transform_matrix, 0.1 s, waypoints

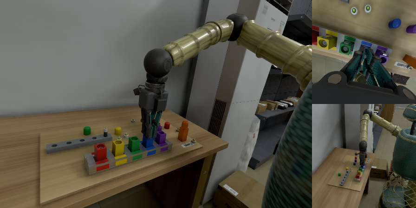R 529 117 97, 0 0 -100, -11 -99 0, 7. Camera 162 448 355, 69 -65 -30, -65 -75 13
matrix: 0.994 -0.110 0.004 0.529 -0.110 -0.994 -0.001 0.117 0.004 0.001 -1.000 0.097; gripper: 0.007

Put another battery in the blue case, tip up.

matrix: 0.994 -0.109 -0.002 0.529 -0.109 -0.994 -0.004 0.117 -0.001 0.004 -1.000 0.097; gripper: 0.030
